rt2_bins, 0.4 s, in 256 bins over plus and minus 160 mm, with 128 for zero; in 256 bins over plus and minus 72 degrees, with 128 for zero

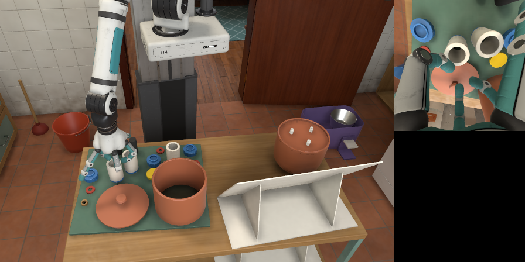R 494 -294 116, 0 0 -100, 72 69 0, 36, tips 0 -26 133, 113 -36 129, 15 21 133, -15 21 133, -113 -37 129. Base. Camera 1265 -246 922, -71 21 -67, 28 96 1

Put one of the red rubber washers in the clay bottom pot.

0 132 78 115 128 128 130 197 128 128 128 128 128 128 128 128 128 128 128 128 128 128 128 128 128 128
